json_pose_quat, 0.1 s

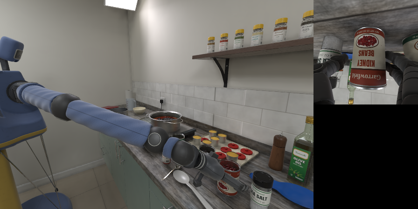R 232 -1448 65, 61 -55 -57, 67 74 0, 87, tips 0 -56 177, 15 54 178, -15 54 178. Base. Camera -325 -1437 468, 85 48 -22, 49 -87 -3
{"arm": {"position": [0.232, -1.448, 0.065], "rotation": [0.435, 0.318, 0.827, -0.165], "gripper": 0.087, "thumb": [0.000, -0.056, 0.177], "index": [0.015, 0.054, 0.178], "middle": [-0.015, 0.054, 0.178]}, "base": [0.000, 0.000, 0.000]}

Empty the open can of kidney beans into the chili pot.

{"arm": {"position": [0.234, -1.450, 0.057], "rotation": [0.434, 0.318, 0.827, -0.164], "gripper": 0.088, "thumb": [0.000, -0.055, 0.177], "index": [0.015, 0.055, 0.178], "middle": [-0.015, 0.055, 0.178]}}
